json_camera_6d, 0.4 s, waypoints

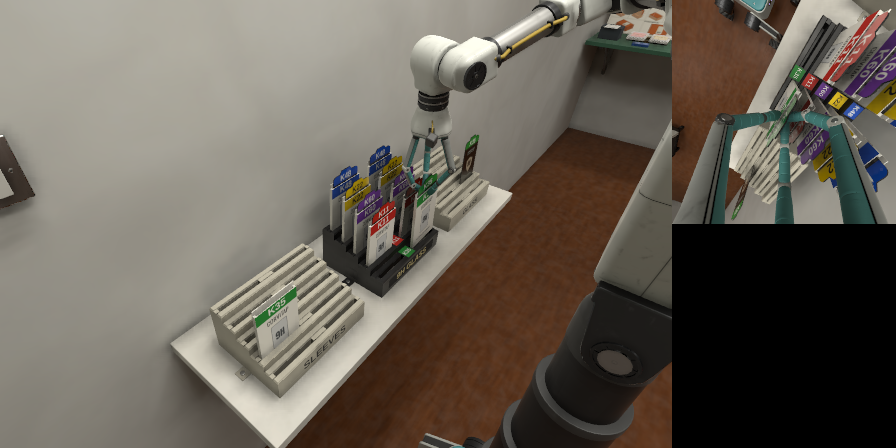R 207 -81 935, 7 76 64, -77 -37 53, 2, tips 0 -11 199, 5 4 198, -3 3 199. Base. Camera 698, 0 -80 -60
{"arm": {"position": [0.207, -0.081, 0.935], "rotation": [-0.639, 0.530, -0.558, -0.766, -0.371, 0.525], "gripper": 0.002, "thumb": [0.000, -0.011, 0.199], "index": [0.005, 0.004, 0.198], "middle": [-0.003, 0.003, 0.199]}, "base": [0.000, 0.000, 0.000]}

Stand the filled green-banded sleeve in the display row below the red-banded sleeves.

{"arm": {"position": [0.206, -0.073, 0.941], "rotation": [-0.638, 0.530, -0.558, -0.766, -0.371, 0.524], "gripper": 0.003, "thumb": [0.000, 0.003, 0.194], "index": [-0.007, -0.005, 0.192], "middle": [0.009, -0.009, 0.192]}, "base": [0.000, 0.001, 0.000]}
